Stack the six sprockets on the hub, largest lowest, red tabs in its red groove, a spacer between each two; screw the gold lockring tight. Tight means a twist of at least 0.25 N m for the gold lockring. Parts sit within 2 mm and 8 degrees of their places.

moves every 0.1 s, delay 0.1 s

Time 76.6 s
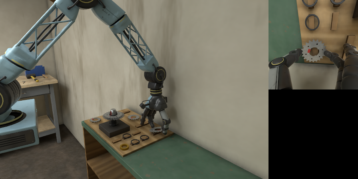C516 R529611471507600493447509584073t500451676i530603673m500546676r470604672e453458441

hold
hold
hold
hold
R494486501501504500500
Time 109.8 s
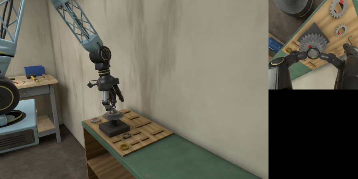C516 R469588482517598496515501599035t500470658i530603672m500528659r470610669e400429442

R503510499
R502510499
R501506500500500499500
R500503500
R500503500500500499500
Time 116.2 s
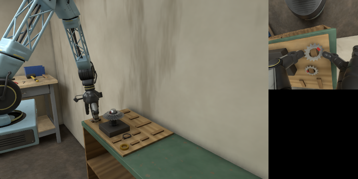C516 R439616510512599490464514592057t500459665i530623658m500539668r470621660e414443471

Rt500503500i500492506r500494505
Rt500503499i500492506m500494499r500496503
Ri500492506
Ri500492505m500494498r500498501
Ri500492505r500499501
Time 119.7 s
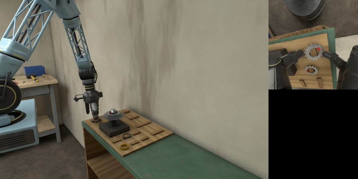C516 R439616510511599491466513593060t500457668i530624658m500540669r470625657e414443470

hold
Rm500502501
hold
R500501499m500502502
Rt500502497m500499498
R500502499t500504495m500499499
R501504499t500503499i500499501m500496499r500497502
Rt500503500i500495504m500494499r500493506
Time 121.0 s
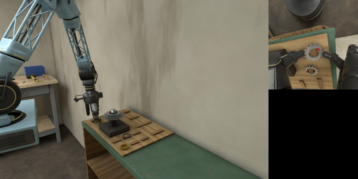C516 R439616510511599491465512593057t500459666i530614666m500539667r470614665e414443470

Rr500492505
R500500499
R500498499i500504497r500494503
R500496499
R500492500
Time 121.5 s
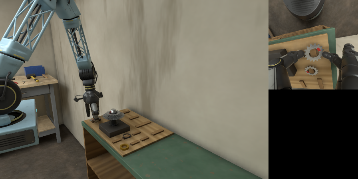C516 R439616510511599491466512593056t500460665i530607671m500539668r470604672e414443470

R500489500
R500488500
R500492500
hold
hold
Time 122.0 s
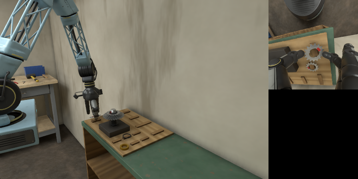C516 R439611510512599491466513593056t500460665i530607671m500539668r470601673e412440466

R503485497500496501500m500493498r500499501
R506470494500490502500
R511466488500485503500e491484465
R515471486500482504500e490487469
R517473485500481505500
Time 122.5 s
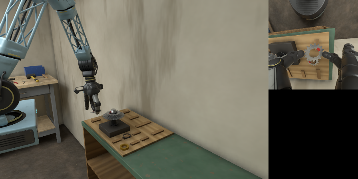C516 R442601507510599492453512587056t500460665i530606671m500539668r470600674e410435456

R518475482500480505500
R521479480500479504500
R522482480500479504500
R523484478501478504500
R525486475501477504500
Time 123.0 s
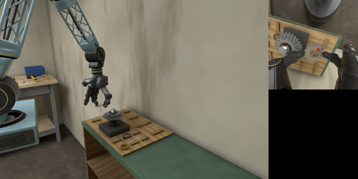C516 R452589498505600495422507563056t500460665i530606671m500539668r470600674e408431440

R527487474501476504500
R528491474501477503500
R529497472502479503500
R523505476501485502500
R516511484500491501500
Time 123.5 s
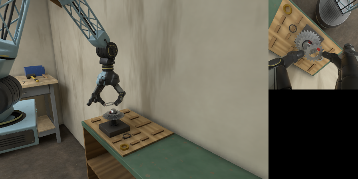C516 R467583484499600499403500524056t500460665i530606671m500539668r470600674e411430428

R507510493500496500500
R502505498
hold
hold
R499504504499496499500
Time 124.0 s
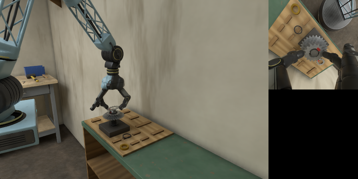C516 R471587480498600499401498516056t500460665i530606671m500539668r470600674e416432427

R498508506498493499500
R499508504498495498500
R499506501
R499503500500500499500
R500502500
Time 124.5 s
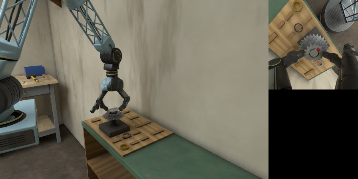C516 R471590482501600497400501509056t500460665i530606671m500539668r470600674e418433429

R501502500501503499500
R501501499501506499500
R501500499501505500500
R501501500501502502500
R501501500501500503500
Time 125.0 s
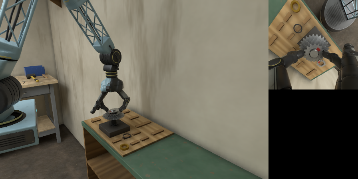C516 R471591482501600498401502515056t500460665i530606671m500539668r470600674e418433429

R502501500501500505500
R502501500501500508500
R502502500502500509500
R502503500502500509500
R500502500502500508500
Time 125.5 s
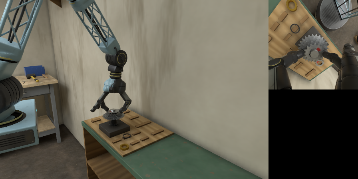C516 R472591482490600500402490515056t500460665i530606671m500539668r470600674e425436426

R500502500501500505500
Rt500502499i500503498m500495498
R499500500t500501500i500501499m500498500
R500498500t500500501i500501500m500500501
R500496500m500501502
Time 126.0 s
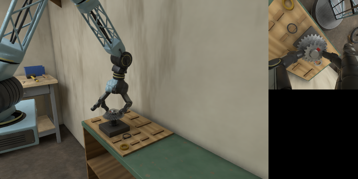C516 R471592481483599501403483515056t500460665i530606672m500539668r470600674e430438424

R500496500t500500502i500502499m500501502
Rt500499503m500502503
R500499500t500499503i500499501m500502503
Rt500497503i500502499r500503498
Ri500507495r500509495
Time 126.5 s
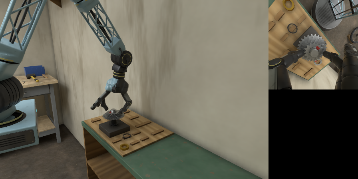C516 R472590482483598501403483515060t500458668i530607671m500542671r470600674e429438424

Rr500510494
R500499499t500501498i500516487m500499498r500522485
R504489494498509499500t500505492m500496493
R509477488496521498500t500505491m500495492
R514477482495533497500m500496492
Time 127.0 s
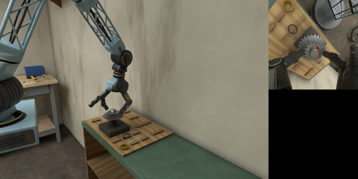C516 R472589480483599501404483521059t500458668i530621660m500540670r470621660e427437424

R518487477494543497500m500496494
R520499477493547497500m500496496
R518506479494546496500t500501498
R514513481495545496500t500502498
R512518483496545496500t500502500
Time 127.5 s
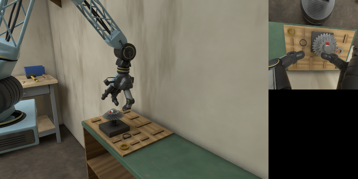C516 R482584470490600501446494584048t500462659i530624657m500533660r470623659e419433425

R511523486496544496500t500501503i500498502m500495499r500500499
R509527489497544496500t500501500i500501500m500499500r500502498
R507532491498542495500m500501500r500503497
R505539492498530496500
R504544494499515498500
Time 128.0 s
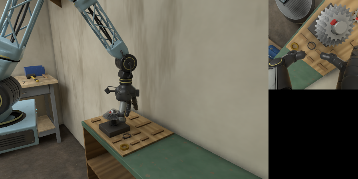C516 R488597462498600501527500596044t500464659i530625657m500531660r470621660e425437432

R502539497500505499500r500504496
R501528499
R499514500
R499505500r500503497
hold
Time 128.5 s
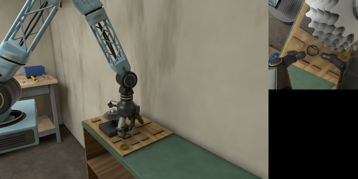C516 R489614461499600500540500591045t500465658i530624658m500533660r470622660e437444437

hold
R500502500
R499505500r500503497
R499507500
R500506500
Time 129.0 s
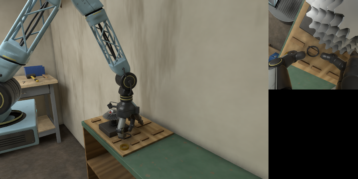C516 R489615461500600500540500592045t500465658i530624658m500533660r470621661e438445438

R500504500r500503497
R500502500
Rr500503497
Rr500503497
R500500500r500503497
Rr500503497
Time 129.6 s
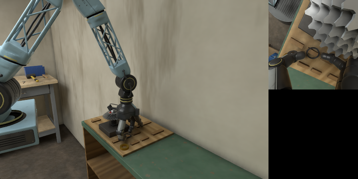C516 R489617461500600500540500592045t500465658i530624658m500533660r470618663e440446438

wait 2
R500501500
Rr500506495
R500501500m500498500r500509492
Rt500503500m500495500
Rt500507500m500492500
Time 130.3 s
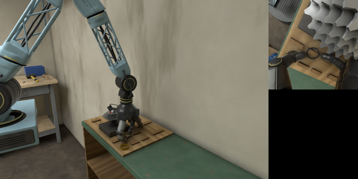C516 R489618461500600500540500592045t500465658i530624658m500533660r470618663e440446438

Rm500495500
Rt500501500m500499500
Rt500502498i500499500m500496498r500504496
Rt500504498i500495504m500493497r500499500
Ri500492507m500494497r500496503
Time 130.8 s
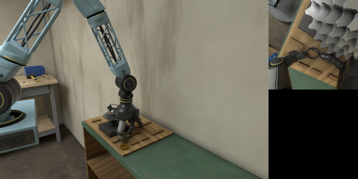C516 R489618461500600500540500592039t500467659i530623658m500529660r470620661e440446438

Ri500493505r500495504
R500501500i500495504r500497502
Ri500496503r500498501
Ri500494504r500499501
Ri500497502
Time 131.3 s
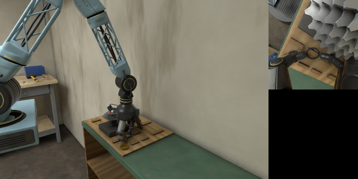C516 R489618461500600500540500592039t500467658i530613667m500529660r470610669e440446438

hold
Ri500497502
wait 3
R500499500
R500498500499501500500
R500497500
R500494501t500505498m500496499r500499500
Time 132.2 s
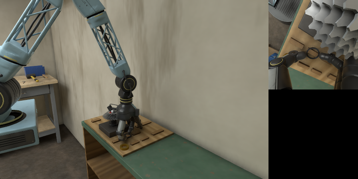C516 R489617461500600500540500591035t500468658i530609670m500526659r470610669e440446438

R500491500499500500500
R500489500
R500492500
R500497500
hold
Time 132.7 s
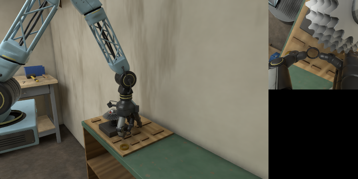C516 R489613461500600499541501591035t500469658i530607671m500527659r470603673e436444438

hold
R499483501500500499500
R497466503499500497500
R492454508498500495500
R487451515498500494500
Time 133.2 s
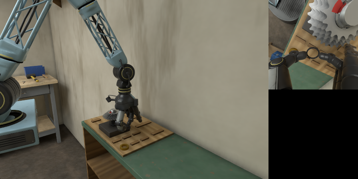C516 R488603462503600498541500591035t500469658i530607671m500527659r470603673e429440437

R479456525497500493500
R472465532497500493500
R470481535497500494500
R473495532498500496500
R479504525499499498500
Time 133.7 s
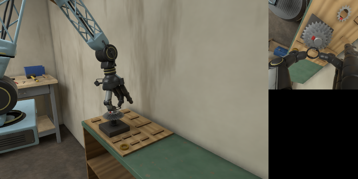C516 R475585476516599494541499591035t500469658i530607671m500527659r470603673e403429439

R486507518500499499500
R492506509500500499500
hold
hold
hold
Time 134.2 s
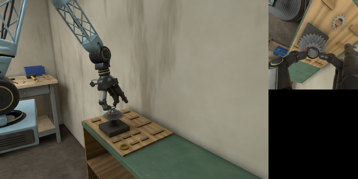C516 R469588483519598494540498591035t500469658i530607671m500527659r470603673e400429443

R502504498500500501500
R503507496501500502500t500503499m500494497
R503508497500500501500
R501506499499500499500
R500504501
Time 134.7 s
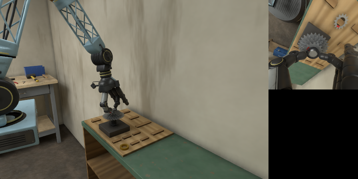C516 R471590481517598494540499591035t500469658i530607671m500526659r470603673e403430443

R500503500500500499500
R501502498
R501501499
R502500499
R502501499501500501500
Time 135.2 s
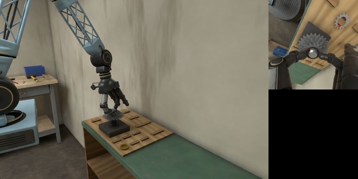C516 R471592481518598493540499592035t500469658i530607671m500526659r470603673e404430445

R502501499501500503500
R501502499502500505500
R501502499503500507500
R501501499504500509500
R501500499505500509500
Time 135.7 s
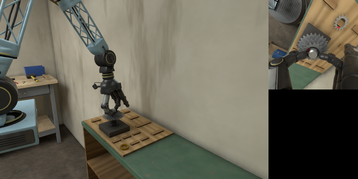C516 R471592481510599497540499592035t500469658i530607671m500526659r470603673e407431443

R500500500504500507500
R500500500503500504500
R500500500501500502500t500502499m500496498r500505497
Rt500501500m500499500r500502499
Rt500499500m500501500r500499500
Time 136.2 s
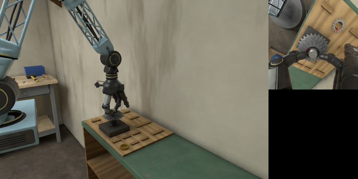C516 R471593481501600501540499591035t500469658i530607671m500526659r470604673e412432439

Rr500498501
Rt500498500m500502500
Rt500497500i500507495m500504501r500509495
Ri500510493m500504501r500514490
Ri500510492r500513491
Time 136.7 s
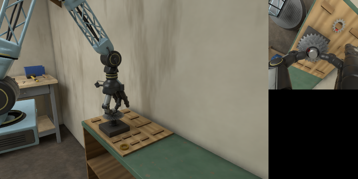C516 R471593481501600501540499591039t500467658i530610669m500529659r470607671e412432439

Ri500509493r500513490
Rm500501500r500510492
hold
Ri500505496
R500499500i500504496
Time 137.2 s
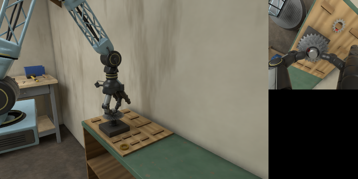C516 R471593481501600501540499591043t500465658i530621661m500531660r470623658e412432439

Rr500501499
Ri500504496
hold
hold
R497489510499492501500t500498500m500503501r500502498
R495479523497483502500t500496503m500505504
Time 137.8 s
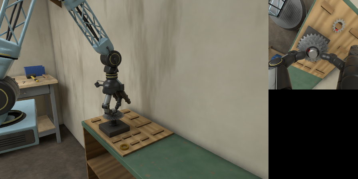C516 R471592481501600501539499592043t500465658i530621660m500532660r470623659e412432439

R492483538495470504500
R489495548494460506500
R490509550494455508500i500505496
R490519546494454510500
R491529539496455512500i500503497
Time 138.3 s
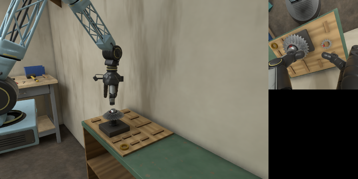C516 R465589504494599489472509596052t500461662i530623658m500536664r470623659e417436447

R493536532497458512500
R495539523498463511500
R497540515499469510500
R498533508500480507500
R499524503501490504500
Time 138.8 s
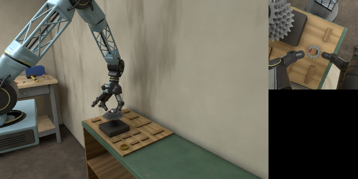C516 R462609517486596475416502554052t500461661i530625656m500537664r470623659e439454463

R499512501501496501500
hold
hold
R500499499500500500500
hold
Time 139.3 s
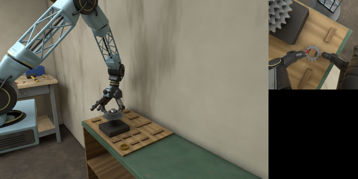C516 R461613517486596474413500549052t500461661i530625656m500537664r470623659e444459465

R500501500
R500503500
R501505499500499499500
R501506499
R500506499
R500506500
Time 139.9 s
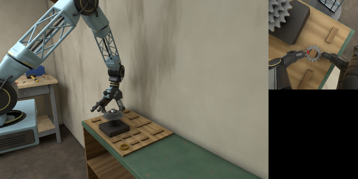C516 R462615517486596474412500548052t500461661i530625656m500537664r470623659e444459466

R500505500
hold
hold
Rt500501498m500499498r500502498
Rt500505496m500496496
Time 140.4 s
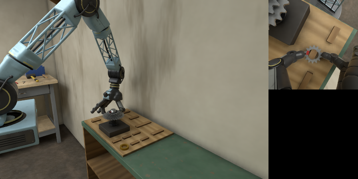C516 R462617517486596474412500548052t500461661i530625656m500537664r470623659e445461467

Rm500495497
Rm500496498
Rt500499502i500499501m500498500
Rt500501502i500494505m500495499r500499500
Ri500493506m500495498r500495504
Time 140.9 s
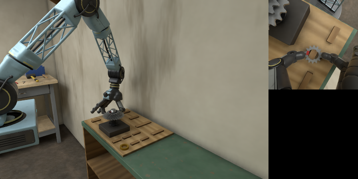C516 R462617517487596474412500548048t500463659i530625657m500535661r470622660e445461467

Rt500503499i500493506r500494505
Ri500492506r500496503
Ri500492506r500497502
Ri500492506
Ri500492505
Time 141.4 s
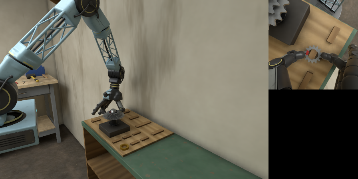C516 R462617517487596474412500548048t500463660i530614666m500534661r470611668e445461467

Ri500493504
hold
Ri500495503r500503498
Ri500495503
R500499500
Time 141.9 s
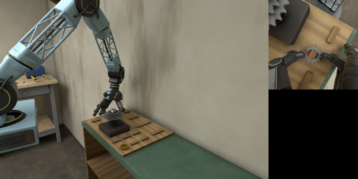C516 R462617517487596474412500548048t500463660i530604672m500534661r470608670e445461467

hold
R500498500
R500498500
R500497500
R500495500
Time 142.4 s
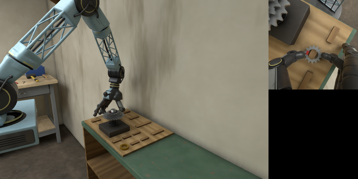C516 R462616517487596474412500548048t500463660i530601674m500534661r470610669e445460467

R500492500
R500490500
R500493500
R500497499
hold
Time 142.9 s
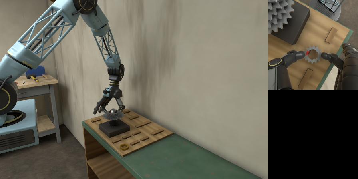C516 R462613517487596474412500548048t500463660i530600674m500534661r470610669e443458465

hold
R501483497500511499500
R502466493501524497500
R503458485502536496500
R505461477502546497500
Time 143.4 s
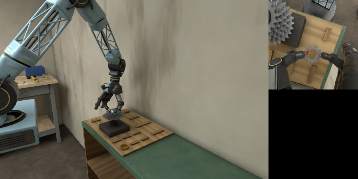C516 R462603515484597479426502567048t500463660i530600674m500534661r470610669e439453461

R507467472501550499500
R507472468500551501500
R508478465499550503500
R509482462498549505500
R509488459497546506500
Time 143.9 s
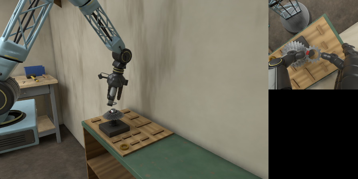C516 R466587499474597500512503599048t500463660i530600674m500534661r470610669e426439444

R509493459497540507500
R506501468498528506500
R505506479498515504500
R502506489499506502500
hold
